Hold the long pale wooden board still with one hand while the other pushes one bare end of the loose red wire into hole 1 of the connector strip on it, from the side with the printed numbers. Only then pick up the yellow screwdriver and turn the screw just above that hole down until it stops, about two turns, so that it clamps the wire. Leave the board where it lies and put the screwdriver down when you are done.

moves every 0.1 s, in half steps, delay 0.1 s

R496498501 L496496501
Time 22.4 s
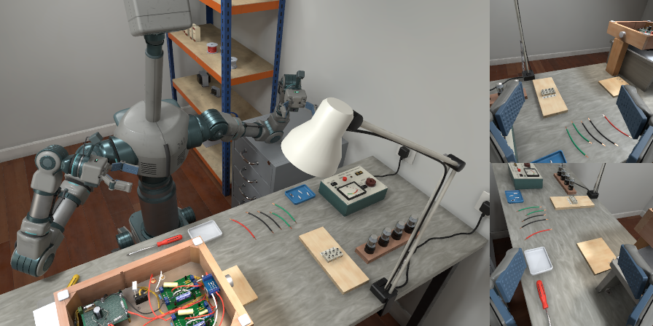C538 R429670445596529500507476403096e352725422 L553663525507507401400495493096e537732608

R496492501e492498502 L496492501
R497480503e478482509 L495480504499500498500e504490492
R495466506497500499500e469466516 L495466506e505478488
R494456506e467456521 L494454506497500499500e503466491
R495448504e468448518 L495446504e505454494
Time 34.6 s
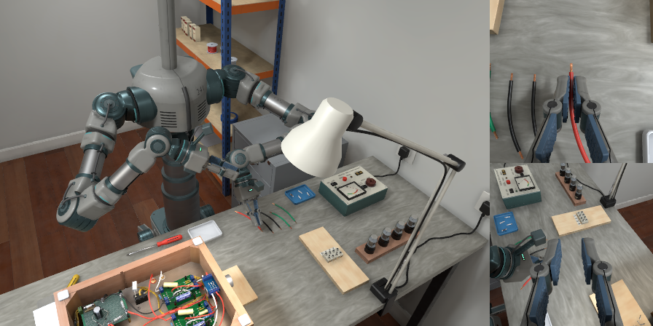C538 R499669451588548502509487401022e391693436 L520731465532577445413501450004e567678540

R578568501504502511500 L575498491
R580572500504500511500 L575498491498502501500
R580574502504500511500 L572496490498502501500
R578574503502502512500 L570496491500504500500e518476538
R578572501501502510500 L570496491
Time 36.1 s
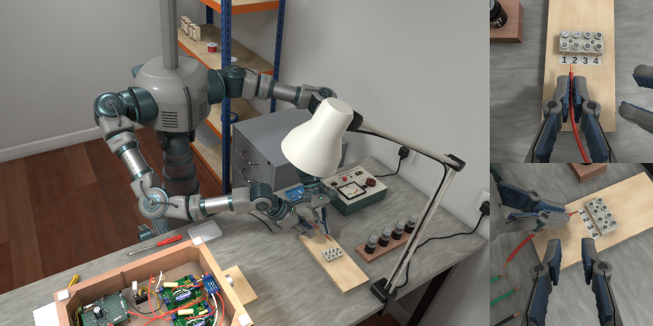C538 R559726450573568504505500400022e440700456 L574732457528577442410500456004e577668564

R504502499
hold
L496496501
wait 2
R496496499
L494496502
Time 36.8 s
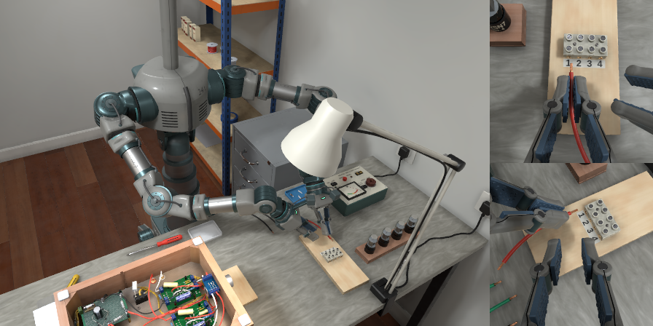C538 R560727450573568504505500400022e441700456 L575732457528577442410500457004e577668564

R496494499
hold
hold
R496498501
R500504500500500500510 L500502500
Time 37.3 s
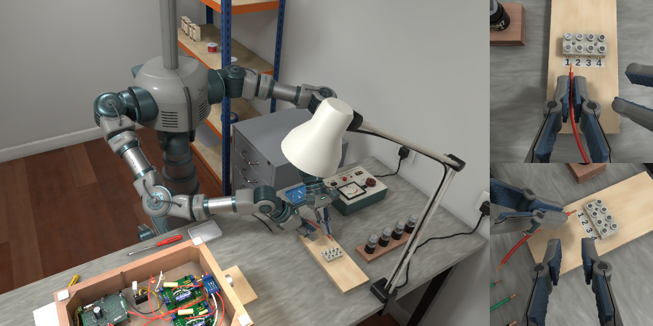C538 R560726449573568504505500400022e441700456 L574732457528577442410500457004e577668564

R504516499 L503512497
R510528497 L506522494499502498500
R511538496 L506526494
R508536498497502499500 L505522496
R499528498 L501516497
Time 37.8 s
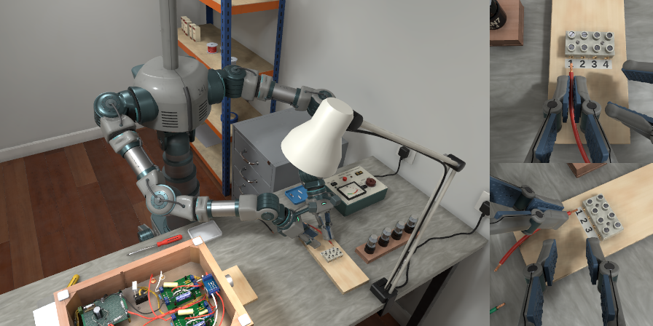C538 R562735448573568503504500400032e443701459 L576738456528576442409501457004e576671562

R496516501 L497508499
hold
R496498501
L498502501
hold
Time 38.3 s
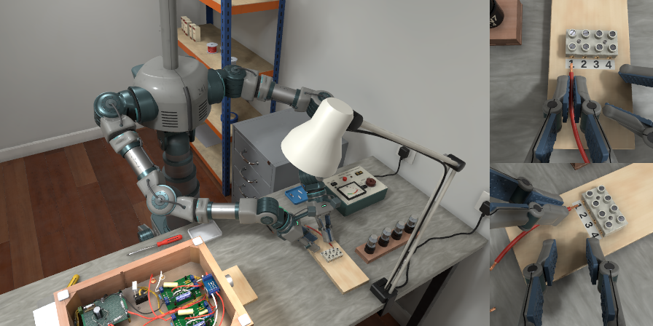C538 R562737448573568502504499400032e443702460 L576739456528576441410501457004e576671562

R498500501
R498506501
R498506501
R498508501
hold
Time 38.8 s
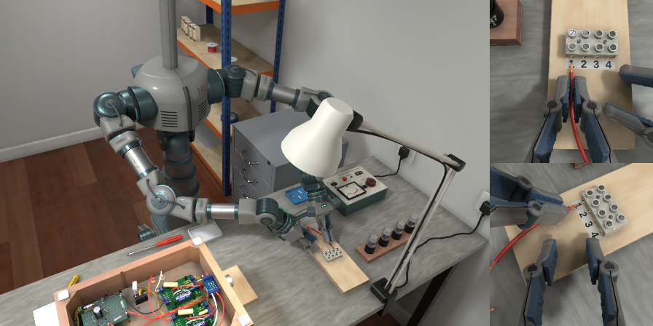C538 R562738448574568503504500400032e443703460 L576739456528576441410501457004e576672562

hold
R498510501501500502500
hold
R498512501
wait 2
L497498499
L497496499
L499496496
L501496496
hold
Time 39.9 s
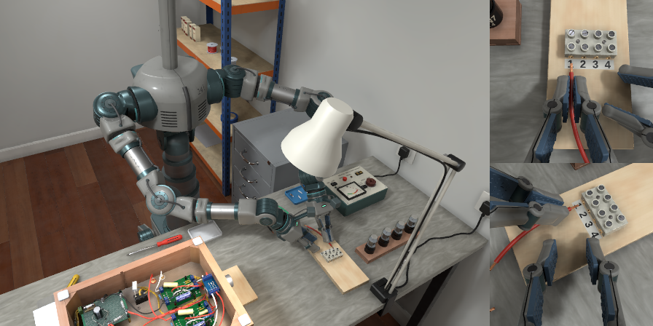C538 R562738448574567503504500400032e443703460 L576739455528576442410501457004e576672561

hold
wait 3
L502498499
hold
hold
hold
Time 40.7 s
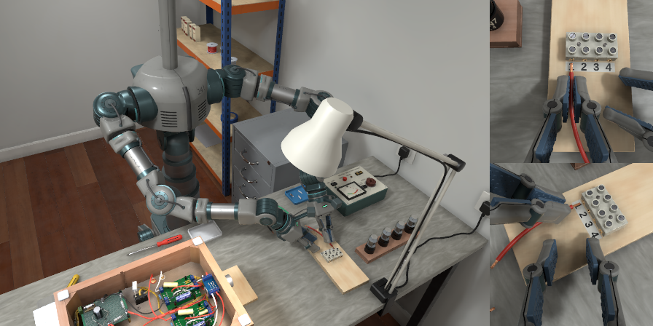C538 R562738448574567503504500400032e443703460 L577738455528576442410501457004e576671561

L499496496
L500496494
hold
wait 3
L499500498
hold
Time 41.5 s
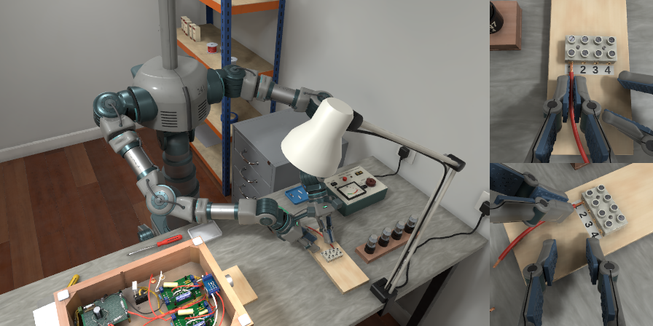C538 R562738448574567503504500400032e443703460 L577738454528576442410501457004e576671560

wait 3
L499498498
L501498496
hold
L501496496
L503496495
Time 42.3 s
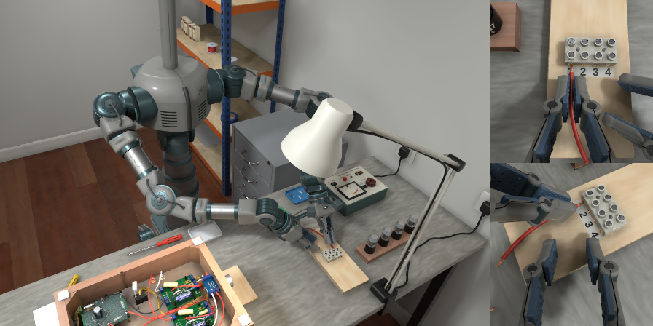C538 R562738448574567503504500400032e443703460 L577738453528576442410501457004e576672560

L501498496
hold
hold
L499498498
L501498496
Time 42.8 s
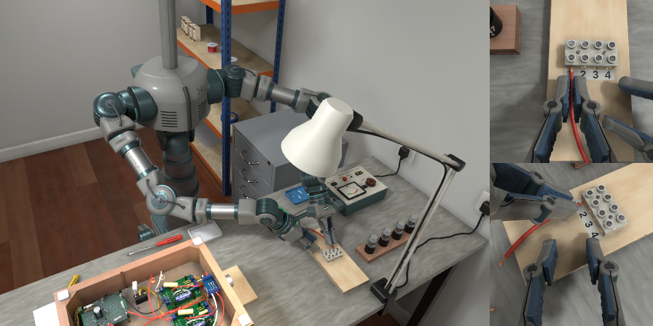C538 R562738448574567503504500400032e443703460 L578738453528576442410501457004e575672559

L502498493
L502498493
L501498491
L501498491
L502498493
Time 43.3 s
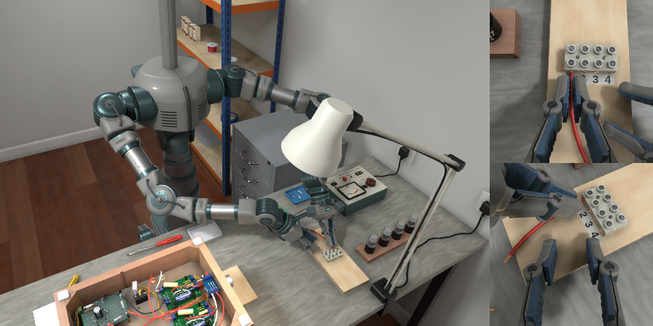C538 R562738448574567503504500400032e443703460 L578738451528576442410501457004e575672558

hold
hold
L500498500500500500500
hold
hold
hold
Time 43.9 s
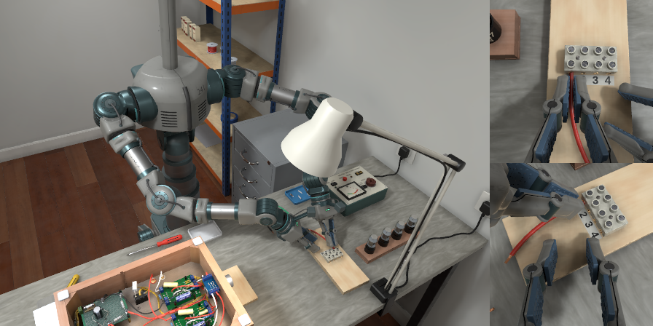C538 R562738448574567503504500400032e443703460 L578738451528577442410500457004e575672558

L497498499500500500514
hold
hold
hold
R496504501 L499496503
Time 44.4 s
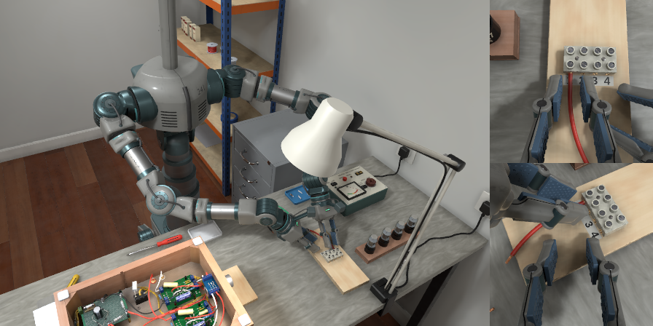C538 R562738448574567503504500400032e443703460 L578738451528577442410500457020e575672558

R496486501 L499490503499500498500
R485462500501500504513 L497480505
R463436497501502504500 L492472509
R434438489502506508500 L490466514
R411460482506512513500 L490462516
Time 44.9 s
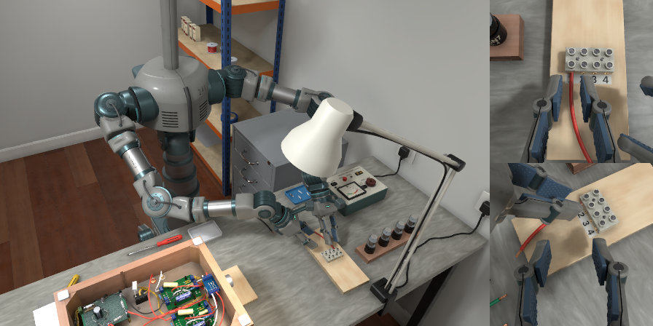C538 R555728447571570501501501400045e437701454 L578734453528576442410501457020e576670560

R398484475507518517500 L488456516
R393492473508520519500 L489452518
R391494473507520521500 L489448518
R389494474507522521500 L491444518e505474515
R389496474505524522500 L490446516e504474513
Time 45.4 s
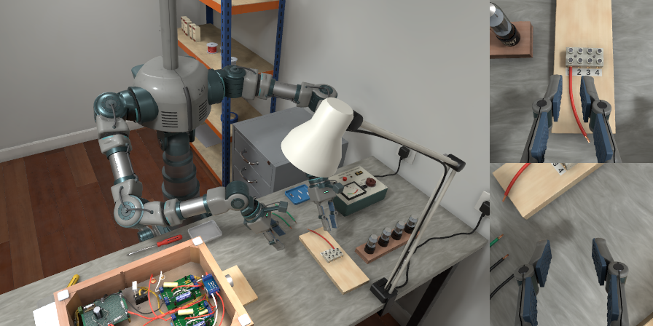C538 R528725440559581493482505402045e418703446 L576721457528576442410501457020e577664565

R389496474503526522500 L490448516e504478511
R389498474502528520500 L492452515
R389498474500528519500 L493458511
R391498473498530520500 L494464508
R389498474497532518500 L494472508
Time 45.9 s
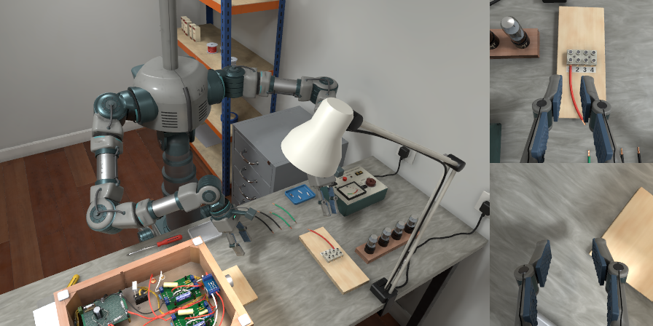C538 R499724433541589481457500410045e401702441 L574709460528576442410501457020e578659569

R390500476497532516500e439500500 L495482506
R390500476496534514500 L497490503
R390500476493534513500
R388500476492534509500
R390500476494536506500
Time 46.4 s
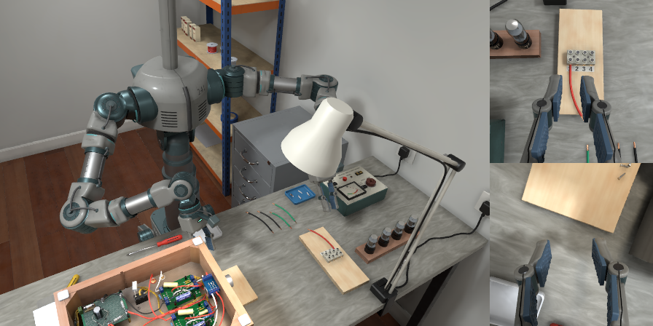C538 R470724426524591466433490427045e381701442 L574707461528576442410501457020e578658570

R389500474494536506500
R389500474493536504500
R390500476492536500500
R390500476494534500500
R390498478495534497500
